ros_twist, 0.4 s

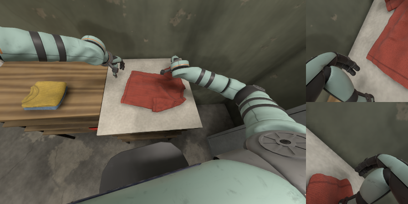R 607 -272 31, 36 -13 -92, 87 -31 38, 62, tips 13 2 104, 18 77 105, 4 76 105. L 583 47 70, 0 8 -100, -82 56 4, 53, tips 13 -7 104, 18 -72 105, 3 -72 105. Base. Head -14 52. Camera 154 -19 485, 45 -15 -88, -24 -97 4

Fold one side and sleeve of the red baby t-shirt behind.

right_twist: {linear: {x: 0.000, y: 0.001, z: 0.000}, angular: {x: 0.00, y: 0.00, z: 0.00}}
right_gripper: {position: 0.062}
right_thumb: {thumb_x: 0.000, thumb_y: 0.000, thumb_z: 0.000}
right_index: {index_x: 0.000, index_y: 0.000, index_z: 0.000}
right_middle: {middle_x: 0.000, middle_y: 0.000, middle_z: 0.000}
left_twist: {linear: {x: -0.060, y: 0.058, z: 0.006}, angular: {x: -0.24, y: -0.14, z: -0.49}}
left_gripper: {position: 0.053}
left_thumb: {thumb_x: 0.000, thumb_y: 0.000, thumb_z: 0.000}
left_index: {index_x: 0.000, index_y: 0.000, index_z: 0.000}
left_middle: {middle_x: 0.000, middle_y: 0.000, middle_z: 0.000}
cmd_vel: {linear: {x: 0.000, y: 0.000}, angular: {z: 0.000}}
head: {pan: 0.00, tilt: 0.00}
